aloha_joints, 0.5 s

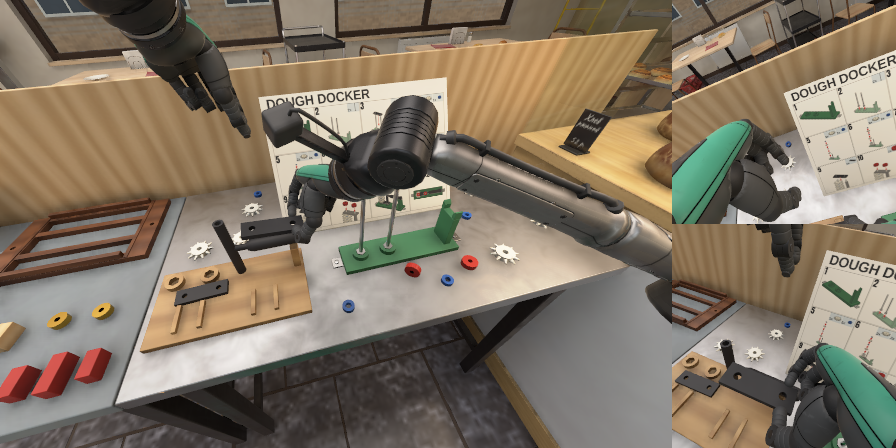R joints 89 25 -68 113 62 -68 68, 470 126 150, -20 43 -88, 90 43 0, 15, tips 17 26 107, 17 66 108, 6 46 62, -10 42 56, -22 42 51. L joints 126 60 -79 115 75 -94 87, 547 203 282, 13 -23 -97, -87 -49 0, 17, tips 15 -25 124, 15 -70 126, 6 -43 74, -10 -40 66, -21 -39 59. Torso joints 134. Base. Head 8 28. Camera 211 13 412, 71 12 -69, 13 -99 -4
[2.197, 1.040, -1.384, 2.004, 1.307, -1.640, 1.512, 0.18, 0.015, -0.025, 0.124, 0.015, -0.070, 0.126, 0.006, -0.043, 0.074, -0.010, -0.040, 0.066, -0.021, -0.039, 0.059, 1.562, 0.441, -1.183, 1.973, 1.083, -1.184, 1.192, 0.16, 0.017, 0.026, 0.107, 0.017, 0.066, 0.108, 0.006, 0.046, 0.062, -0.010, 0.042, 0.056, -0.022, 0.042, 0.051, 0.134, 0.000, 0.000, 0.000, 0.140, 0.484]

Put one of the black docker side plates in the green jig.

[2.200, 1.038, -1.383, 2.002, 1.308, -1.643, 1.511, 0.17, 0.015, -0.024, 0.124, 0.015, -0.069, 0.126, 0.006, -0.043, 0.074, -0.010, -0.040, 0.065, -0.021, -0.039, 0.059, 1.648, 0.605, -1.019, 1.859, 1.373, -1.241, 0.968, 0.00, 0.017, 0.034, 0.103, 0.019, 0.055, 0.103, 0.006, 0.046, 0.062, -0.011, 0.042, 0.056, -0.021, 0.041, 0.051, 0.133, 0.000, 0.000, 0.000, 0.140, 0.484]
